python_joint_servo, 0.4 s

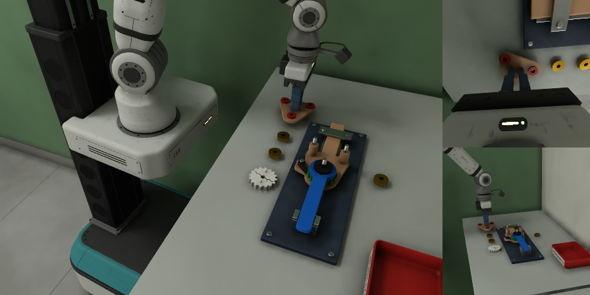R joints -20 9 129 0 42 15, 410 129 37, 0 0 -100, 10 -99 0, 11. Torso joints 350. Base. Camera 629 -633 562, -37 66 -65, 88 48 -1
arm.servo_j([-0.356, 0.151, 2.258, -0.007, 0.731, 0.258])
arm.gripper.move(0.011)
torso.move(0.350)
base.move(0.000, 0.000, 0.000)

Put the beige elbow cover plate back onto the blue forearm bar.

arm.servo_j([-0.207, 0.108, 2.135, -0.004, 0.895, 0.115])
arm.gripper.move(0.000)
